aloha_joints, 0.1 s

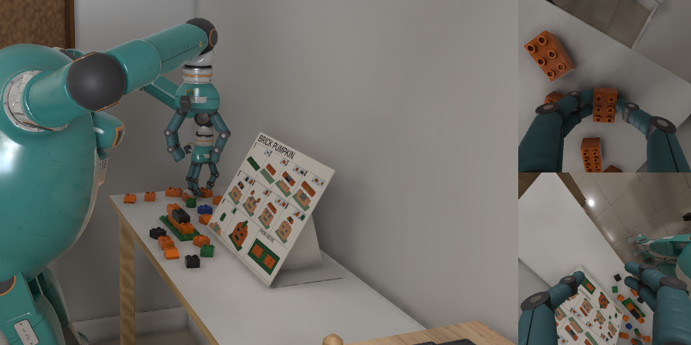R joints 85 96 -48 126 113 -98 -103, 338 -307 325, 1 1 -100, -92 39 -1, 56, tips 0 -37 146, 12 36 147, -12 36 147. L joints 66 80 -80 85 -87 62 56, 452 459 21, -1 0 -100, 81 58 -1, 27, tips 0 23 145, 12 -22 147, -12 -22 147. Torso joints 469. Base. Camera 162 -1742 681, 20 94 -26, 98 -20 4
[1.159, 1.397, -1.394, 1.492, -1.526, 1.076, 0.973, 0.22, 0.000, 0.023, 0.145, 0.012, -0.022, 0.147, -0.012, -0.022, 0.147, 1.485, 1.681, -0.846, 2.201, 1.980, -1.712, -1.790, 0.45, 0.000, -0.037, 0.146, 0.012, 0.036, 0.147, -0.012, 0.036, 0.147, 0.469, 0.000, 0.000, 0.000]

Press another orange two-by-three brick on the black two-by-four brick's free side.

[1.171, 1.415, -1.388, 1.529, -1.530, 1.088, 0.992, 0.10, 0.000, 0.014, 0.143, 0.012, -0.014, 0.145, -0.012, -0.015, 0.145, 1.485, 1.681, -0.846, 2.201, 1.980, -1.712, -1.790, 0.45, 0.000, -0.037, 0.146, 0.012, 0.036, 0.147, -0.012, 0.036, 0.147, 0.469, 0.000, 0.000, 0.000]
